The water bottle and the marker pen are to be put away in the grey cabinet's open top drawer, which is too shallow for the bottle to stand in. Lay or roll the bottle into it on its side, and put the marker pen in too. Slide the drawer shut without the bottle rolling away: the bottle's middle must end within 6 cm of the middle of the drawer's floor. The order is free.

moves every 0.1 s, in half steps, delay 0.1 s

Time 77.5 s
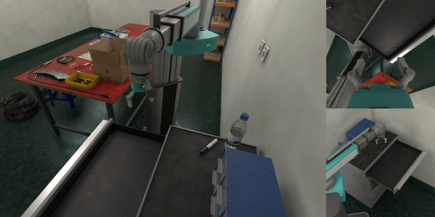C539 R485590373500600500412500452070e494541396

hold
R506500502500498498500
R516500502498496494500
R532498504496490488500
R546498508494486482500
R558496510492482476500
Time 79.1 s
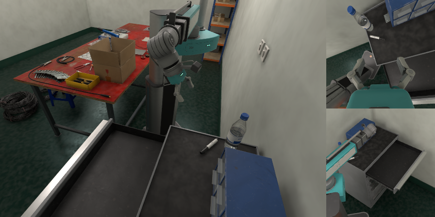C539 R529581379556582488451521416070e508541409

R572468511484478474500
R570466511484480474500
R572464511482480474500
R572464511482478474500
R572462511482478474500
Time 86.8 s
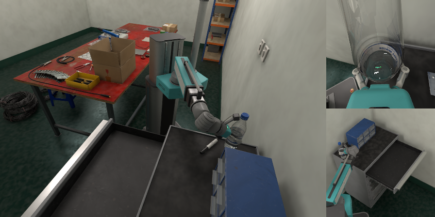C539 R597642385590544499499500400057e551621410

hold
hold
R500496500
R500482500500500500490e500482500
R500464502e500466500
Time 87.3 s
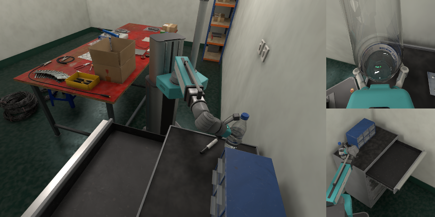C539 R597642385590544499499500400056e551620410

R500454502e500458500
R500454500e500456500
R500462500e500464500
R500478500e500480500
hold
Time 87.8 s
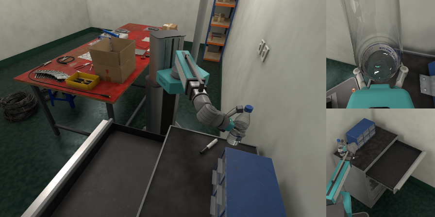C539 R597631385590544499499500400055e551610411

hold
hold
hold
R482498500500504500500
R464496498500508498500
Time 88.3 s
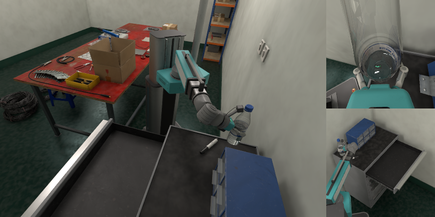C539 R597631385590544499499500400055e551609410

R444494498500512496500
R428494499500514496500
R412492497500518496500
R400492497500522496500
R396494497500522496500
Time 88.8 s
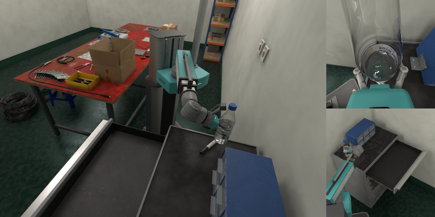C539 R578629384590540486485500401055e538609415

R396494497500522496500
R394496495500522496500
R394498495502522498500
R396500495502522500500
R396500495500522502500
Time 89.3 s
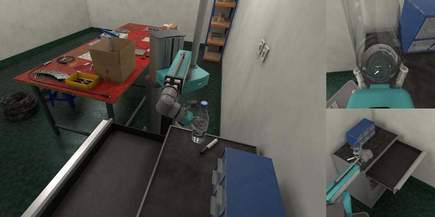C539 R548628383587538468465502406055e515610422

R396502495500520504500
R394506495502518506500
R394512493504518508500
R394516491504518510500
R398522489506516514500
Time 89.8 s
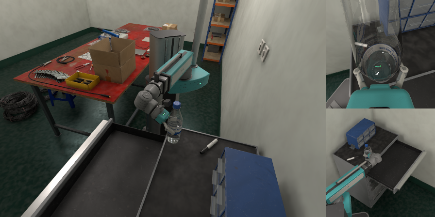C539 R520630382578542454448501414055e495609427

R398530485510512518500
R404538481514508522500
R410544477516506528500
R424548477516502532500
R436548475518498534500
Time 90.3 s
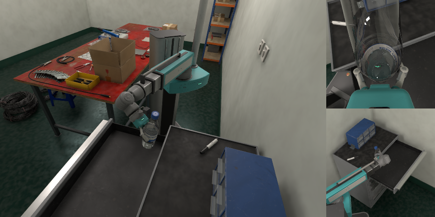C539 R493639377563562453441499419055e478609422

R448546472520494532500
R456542470520492532500
R462538472518492532500
R466534474518492532500
R468530472518490534500
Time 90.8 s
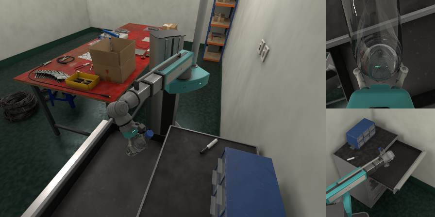C539 R480651370544585469447497415055e472609408

R468526472516490534500
R470522472516492532500
R472518472516492532500
R472516472516490532500
R470512472516490532500
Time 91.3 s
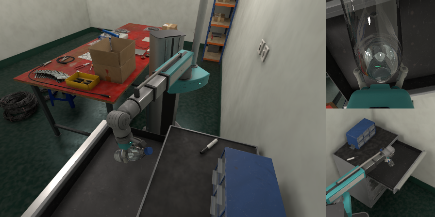C539 R472657362517598487456496410055e475609392

R470506474516490532500
R470500474514490534500
R470496474514492534500
R470494474514492532500
R472490474514492530500
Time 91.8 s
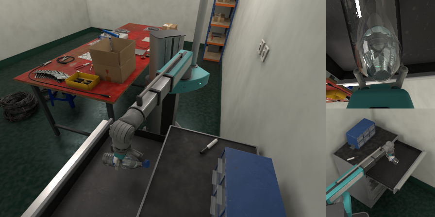C539 R463658355487599502465497406055e480609378

R474488478512492530500
R478486482510494526500
R482488486508496520500
R486490488506496514500
R490492492504498510500
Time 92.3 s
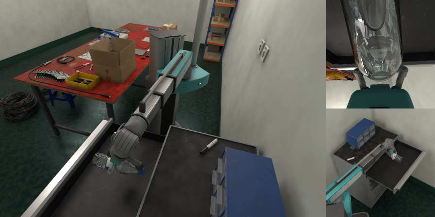C539 R457655350464593511471500404055e484609368

hold
hold
hold
R500502500
R500514500e502516500
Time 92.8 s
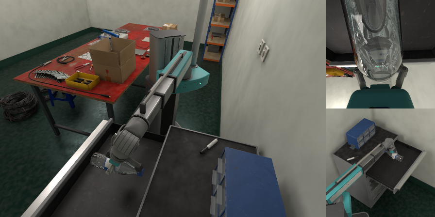C539 R456654349461591512472500404055e484609367

R500528500e502530500
R500542500e500538502
R500552500e498544502
R500556500e498544502
R502554500e500544502
